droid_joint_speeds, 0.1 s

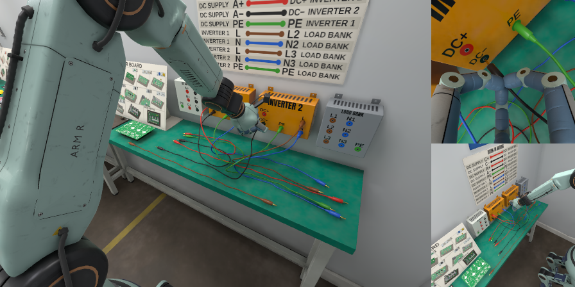R joints -2 18 110 -91 15 -104, 594 -42 128, 65 -23 -72, -76 -28 -59, 1, tips 0 -6 130, 8 4 133, -9 3 133. Torso joints 189. Camera -2 -275 519, 66 47 -58, 55 -84 -6

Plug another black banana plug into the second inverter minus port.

[-0.01, 0.07, -0.04, -0.11, 0.01, 0.12, 0.99, 0.000, 0.000, 0.000, 0.000, 0.000, 0.000, 0.000, 0.000, 0.000, 0.000]
